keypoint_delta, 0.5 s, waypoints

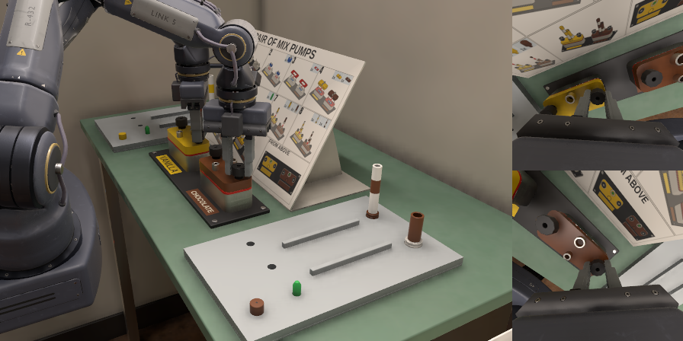R -36 367 798, 0 100 0, 97 0 -23, 25. L -130 367 975, 0 100 0, 3 0 -100, 25. Base. Camera 439, 0 42 91, 100 1 0

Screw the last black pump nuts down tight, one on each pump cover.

R500501500488500503511500496 L500501501499499487500499511 B500500500
